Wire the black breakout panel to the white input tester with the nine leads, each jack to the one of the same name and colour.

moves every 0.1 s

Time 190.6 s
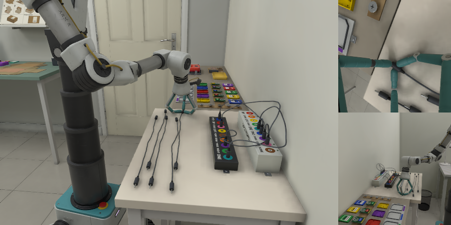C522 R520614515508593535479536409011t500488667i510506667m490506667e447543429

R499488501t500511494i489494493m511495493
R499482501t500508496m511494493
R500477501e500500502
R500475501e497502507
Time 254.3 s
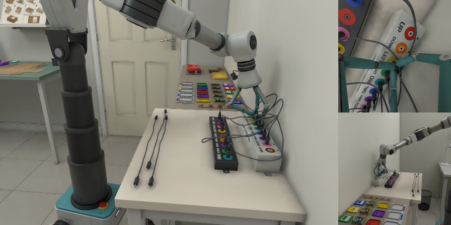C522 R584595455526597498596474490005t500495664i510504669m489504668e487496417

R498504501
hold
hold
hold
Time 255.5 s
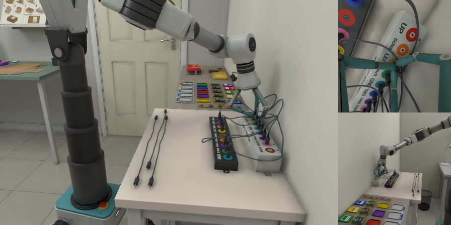C522 R584597455526596498596474490005t500496663i511504669m490505668e486497418

hold
hold
hold
R497503501
R497502501t500496501i491498494m507496495
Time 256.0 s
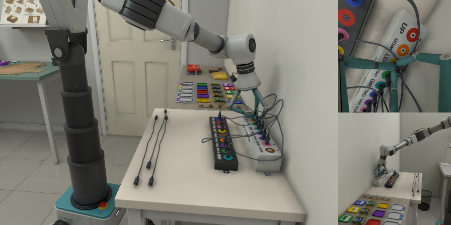C522 R584597455526597498596474490005t500496663i511504669m490505668e486498418

R497501501t500484503i505505497m494504498
R498500501t500477504i514511499m485509499
R498497501t500481503i516511501m483510501
Ri511507501m485508501
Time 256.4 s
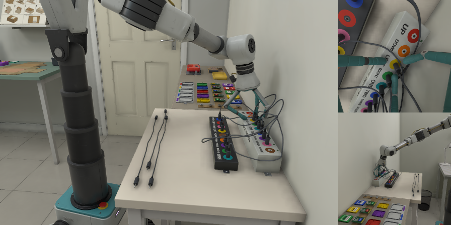C522 R583598455526597498596474490043t500473667i524514667m476514667e486498418

R499495500t500495501m490505500e502495499
R500493500t500497501m494503500
R500486500i499500500m497501500
R499478501t500501500m500500501
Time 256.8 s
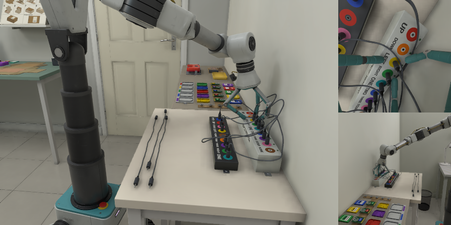C522 R583595455526597498596474490052t500469668i526515667m469518667e487496416

R497466500t500501500m501499501
R494455498m503498500
R486446491500497501500m504498500
R477443483500493503500m504498500e494470453
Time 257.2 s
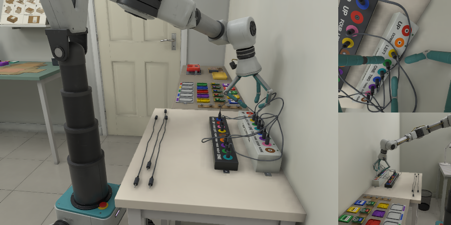C522 R581582454526597498596474491048t500470668i526515667m473516668e487491409

R464451473500487506500e488470445
R454463465500482508500e482474442
R447479460499478510500e476480443
R443492457499476511500e473486447
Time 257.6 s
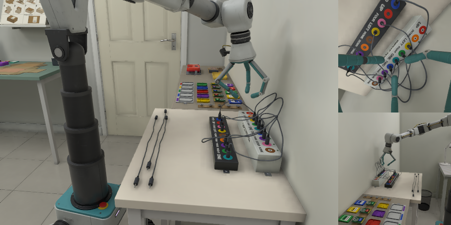C522 R568572443519598502598481510047t500470668i526515667m474515668e482482391

R442502456498475511500e472491453
R442507456497475511500e471492457
R442509456497475511500
R442510456496476511500
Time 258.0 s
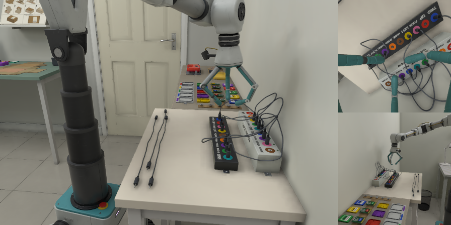C522 R549574429507600503593492536047t500470668i525515667m474515668e473479376

R442510456495476510500
R442510456495476510500
R442511457494475509500
R442511456494475509500e470492472
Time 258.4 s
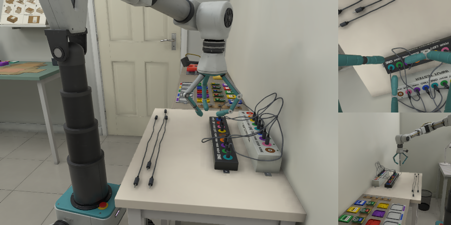C522 R531577415498600498581503559047t500470668i525515667m474515668e463478366

R443511457493475509500
R443510456492476508500
R443511457492476508500
R443513457491476507500
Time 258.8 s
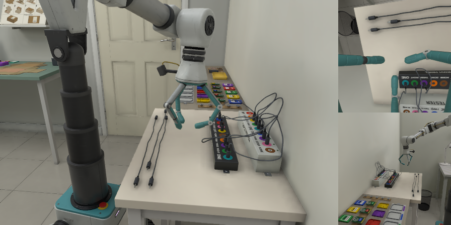C522 R513581400491599488562514577047t500470668i525515667m474515668e453476357

R445518458491476506500
R447524460490476506500
R453534464490476505500e474508488
R459544470490476505500e482513494
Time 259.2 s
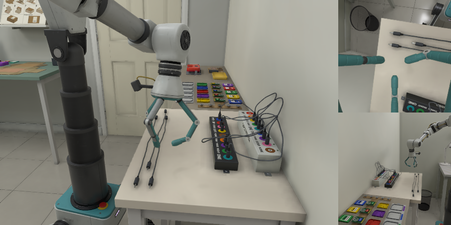C522 R497589386490597476539526588047t500470668i525515667m474515668e443477352

R470550478491477504500e493518501
R479551486492480503500
R489546493494485502500
R494538497496490501500
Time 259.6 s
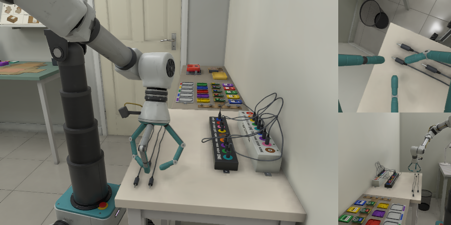C522 R491605381492594467520534592047t500470668i525515667m474515668e442483353

R498525500
hold
R499505501499499499500
hold
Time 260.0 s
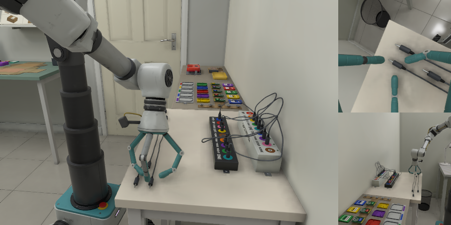C522 R491610381494593465517535592047t500470668i525515667m474515668e443487355

hold
hold
R500503502500501500500t500502500i498498500m503498500
R501507502500502500500t500504500i496497500m505497500
R501510502500503500500t500505500i496497500
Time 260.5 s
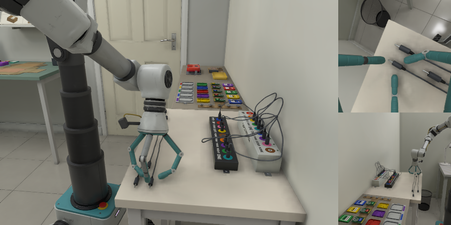C522 R491611381494593465517536592041t500472668i524514667m477513668e443488355

R501510501t500505500i496498500m505497500
R500508501t500505500i496498500m505497500
R499505501t500505500i496498500
R499502500t500505500i496497500m504497500
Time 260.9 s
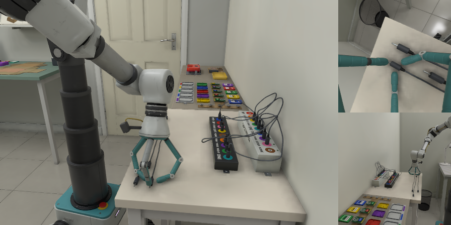C522 R491613381493593465519535592029t500479668i519511667m483510667e444489356

Rt500505500i496498501m504498500
Rt500505500i496498501m505498500
Rt500505500i496498501m504498501
R499500499t500505500i496498501m504498501
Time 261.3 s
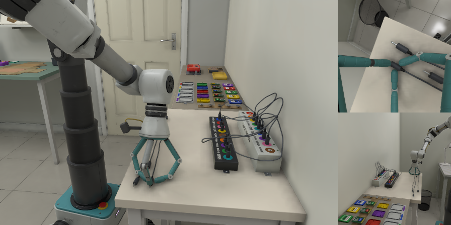C522 R491614381493594465519535592017t500485668i514508667m488507667e444489356

Rt500499499i496498500m504498500
Rt500498500i496498501m505498500
Rt500501500i500501500m501500500
R499497500t500506498i496499498m504498497
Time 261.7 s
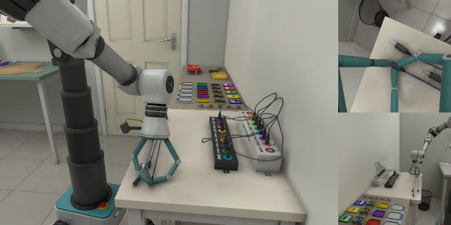C522 R491614381493594465519535592013t500485668i512506668m491505668e444489356

R499493500t500509495i492496495m508496494
R499487500t500511494i488494494m511494493
R499481501t500509495i489494494m511494493
R499477501
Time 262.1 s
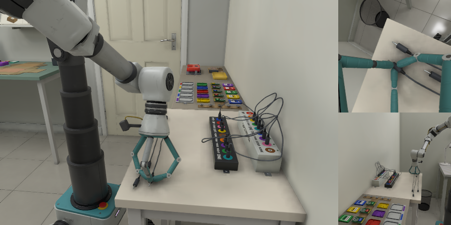C522 R491611380493593465519536591008t500491665i511506666m491504667e443488355

R499475501e496485493
R499480501
hold
R499494501
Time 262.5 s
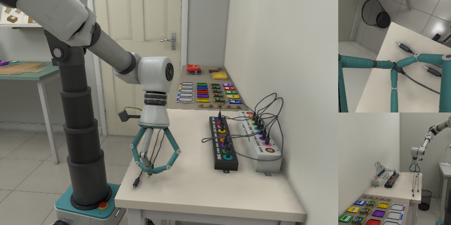C522 R491605380493594465519535592008t500491665i510506666m491504667e442484353

hold
hold
hold
R500490509503503500500
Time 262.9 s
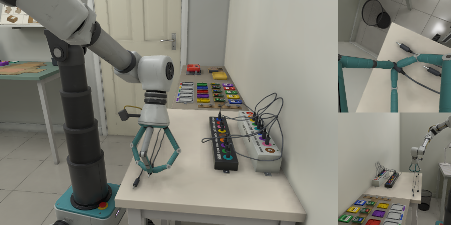C522 R491605380493593465519535592008t500491665i510506666m491504667e442484353

R502480516506506499500
R506471525511510497500
R511467531514513496500
R518467535517515495500
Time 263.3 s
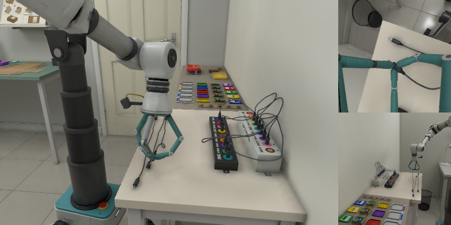C522 R493597388493597477530525592008t500491665i510506666m491504667e441481352

R526469537518517494500
R532473537519517493500
R536478536519517491500e499493498
R540482534518517490500e501497500
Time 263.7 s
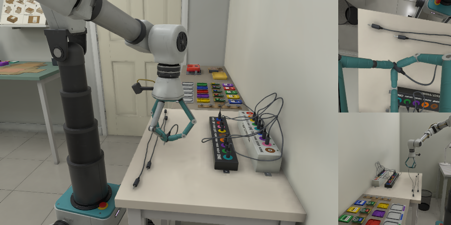C522 R503589400498600497547504588008t500491665i510506666m491504667e440479351

R543486533518518490500
R545489533517518489500
R546492532517517488500
R546493531516517487500
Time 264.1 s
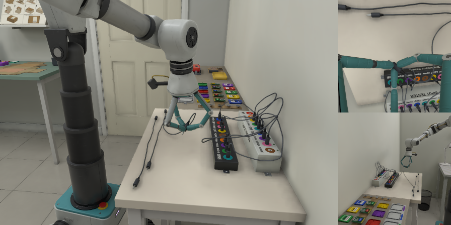C522 R518586411510598514562482576008t500491665i510506666m491504667e441480352

R547493530515517486500
R546494530515517486500
R547495530514517485500
R546498530514517484500
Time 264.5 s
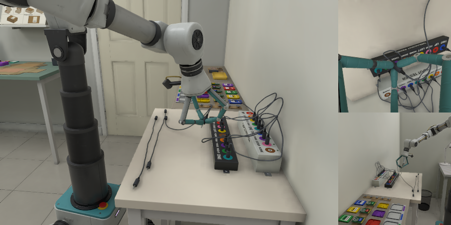C522 R534585421528593525571462560008t500491665i510506666m491504667e442485354

R547501531513518484500
R546508530512518483500
R544515528511518483500
R535525524510516483500
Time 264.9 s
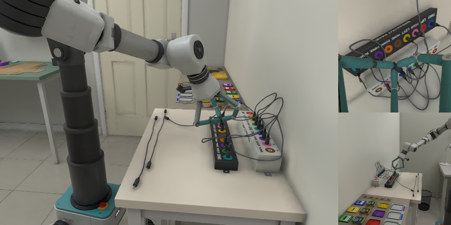C522 R550587430548583529572444540008t500491665i510506666m491504667e444496359

R526532519508514485500e488555525
R514535512505510489500e487546522
R507531507
R502521504
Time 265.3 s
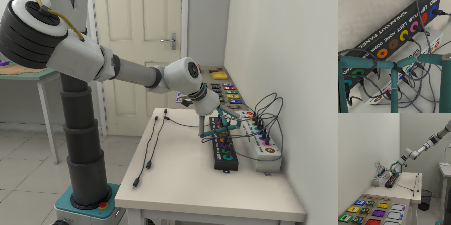C522 R556596433560575528569434529008t500491665i510506666m491504667e441511366

R500511502
R499505501500500498500
R499501501
hold
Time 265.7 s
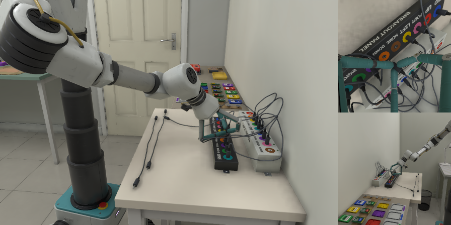C522 R556599434561574528568433529008t500491665i510506666m491504667e440514368

hold
R499502501
R498504501499500500500
R497506501
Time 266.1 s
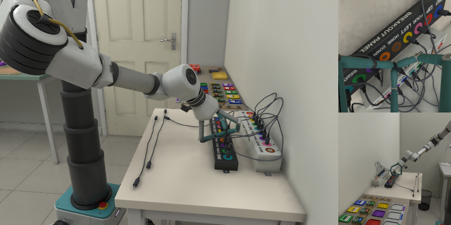C522 R556599434561574528568433529008t500491665i510506666m491504667e440514368

R497506500
R498506500
R498505500
R498504501
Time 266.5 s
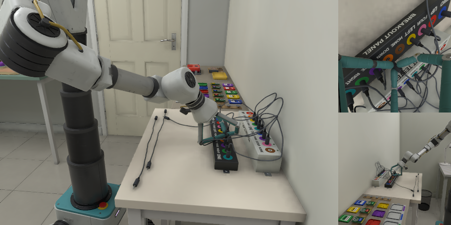C522 R556602433561574527568433530008t500491665i510506666m491504667e439515368

R498503501
R498503501
R498503501
R497502500
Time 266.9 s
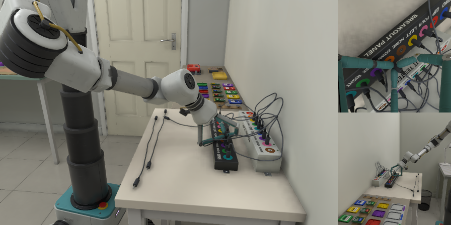C522 R555603433561574528568433530008t500491665i510506666m491504667e439516369

R496501500500500501500
R496500499497500507500
R496499499494500513500
R496498500492500517500
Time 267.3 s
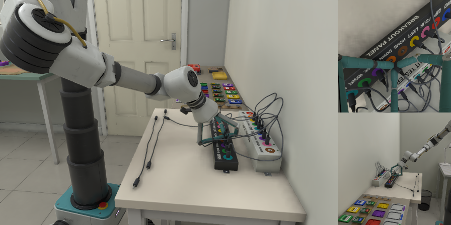C522 R554603433556579525573439531007t500492665i510506666m491504667e441514368

R497498501491500520500
R497498501490499521500
R498498501490499521500i489494495m513494493
R498498501490499521500t500504499e544474520
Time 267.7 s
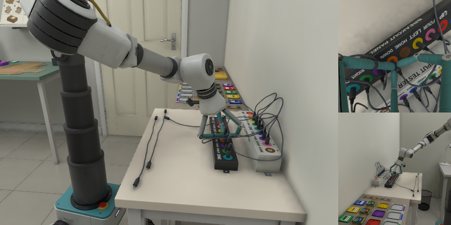C522 R553604432537591517583459537005t500495663i511505666m491504667e454505371

R498498501490500520500
R497500501493500515500
R497502501i488494494
R496505500498500504500
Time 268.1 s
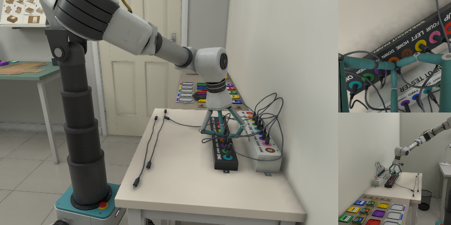C522 R552604432523597510588475539006t500495664i511505666m490504667e464500377

R497508500
R497509500
R497510500t500504497m514493492
R497509500t500504498
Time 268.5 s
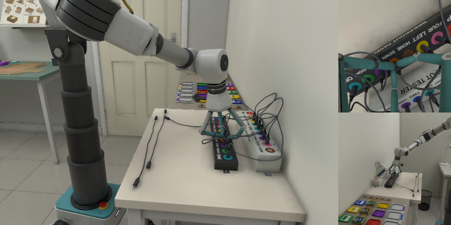C522 R552606432522597510588476540005t500495663i511505666m491505667e464500378

R497508500
hold
hold
hold
hold
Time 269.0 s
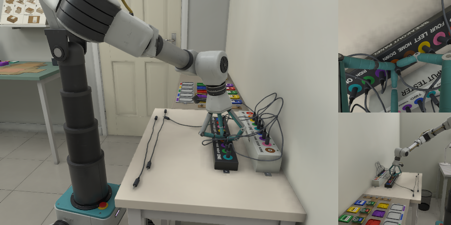C522 R552607431522597510589476540005t500495663i511505666m491505667e464501378

R499501501499500503500m513493493
R500499501498500505500t500501500i491496496m509495495
R501498502498500505500t500494502i497500499m502499498
R500496502498500503500t500490504i501502501m497502500
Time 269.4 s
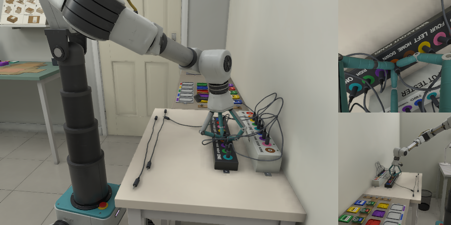C522 R551607431518598508590480540008t500492665i511505666m490505667e466500380

R500492502t500490504i502503501m496504500
R500487502t500495502i503504502m496504501
R501483502m498502500
R501482502i501500500
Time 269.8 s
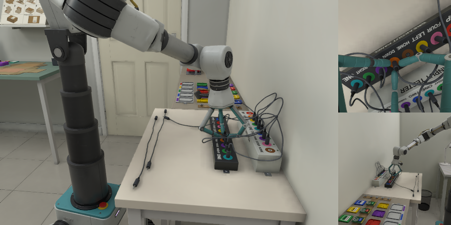C522 R551603432517598507590481540019t500484668i514508668m486508668e467499380

R500485502m500499500
hold
Ri499500500
R500498501
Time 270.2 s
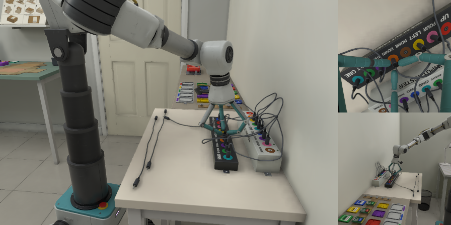C522 R551601432517598508590481540018t500484668i514508667m486508668e467497379

hold
hold
Rt500503500i498499500m503499500
Rt500505500i496497500m505498500
Rt500505500i496497500m505498500
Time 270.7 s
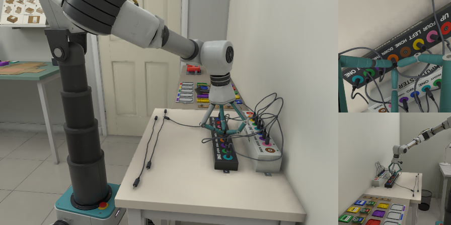C522 R552601432517598508590481540011t500488668i510506667m490506668e467497379

Rt500505500i496497500m504497500
Rt500505500i496498500m504497500
Rt500505500i496498500m504497500
Rt500505500i500501500m501500500
Rt500503498i497498498m503498498
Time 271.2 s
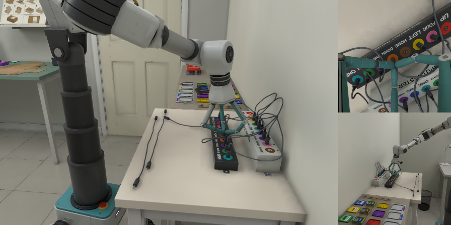C522 R552600432517598508590481540002t500494668i507504668m493504668e467497379

Rt500506496i492495495m508495495
Rt500509493i487493492m512493492
Ri487493492m513493492
Rt500509494
R499499501
R498501501
R498502501
R497505500
R497507500
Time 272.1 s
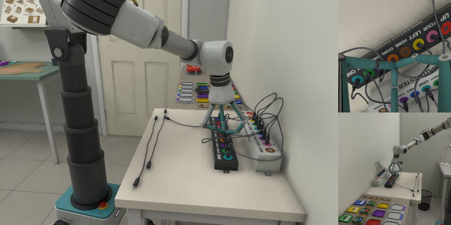C522 R552601432518598508590481540000t500496666i507504667m493504667e467497379

R497508500
R497510500
R497511500
R497512500
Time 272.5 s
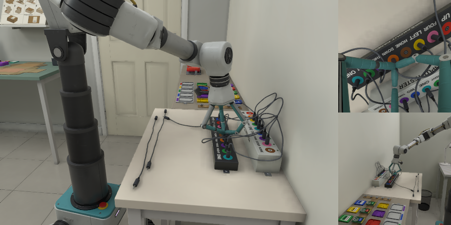C522 R552601432518598508589480540001t500496665i507505666m493504667e467498379

hold
hold
hold
R497507501t500504498i490494496m510493495
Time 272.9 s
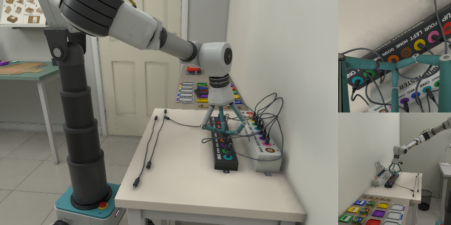C522 R552602432518598508589480540001t500497664i508505666m493505666e467498379

R497505501t500492501i501500499m499500499e501498500
R497502501t500479503i514507501m486507501
R497500500t500478503i518510502m481510502
R499495501t500483502i517509503m481510503
